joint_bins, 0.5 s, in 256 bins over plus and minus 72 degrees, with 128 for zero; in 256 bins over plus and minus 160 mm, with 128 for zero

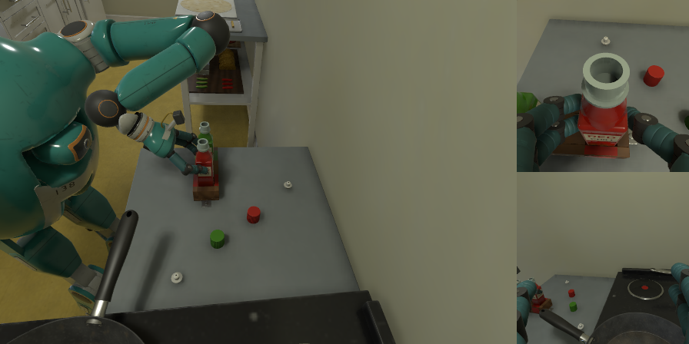R joints 17 58 75 120 -62 80 -100, 353 -412 350, 77 64 -7, 64 -77 -6, 126, tips 0 -75 146, 12 74 147, -12 74 147. L joints 121 43 -86 137 -117 114 48, 435 97 108, 70 30 -65, 38 -92 -1, 34, tips 0 26 145, 12 -25 146, -12 -25 146. Torso joints 415. Base. Camera 654 -358 594, -12 69 -72, 96 26 9

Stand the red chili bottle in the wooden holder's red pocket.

128 128 128 128 128 128 128 255 128 128 128 128 128 128 128 128 128 125 126 124 128 123 128 130 39 128 128 128 128 128 128 128 128 128 128 128 128 128
